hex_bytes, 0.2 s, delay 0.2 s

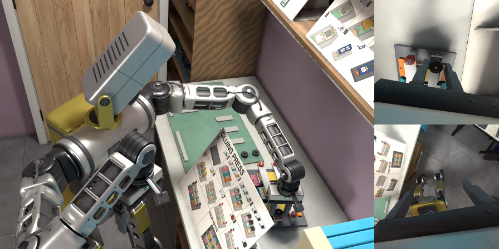R -72 793 581, 0 100 0, -60 0 -80, 110. L 379 1131 843, 0 100 0, -100 0 -2, 36. Base. Camera 1211, 3 66 75, 100 -5 0

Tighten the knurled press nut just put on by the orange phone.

8008008008008008000007F37FF7FB8028072BFABF800800800
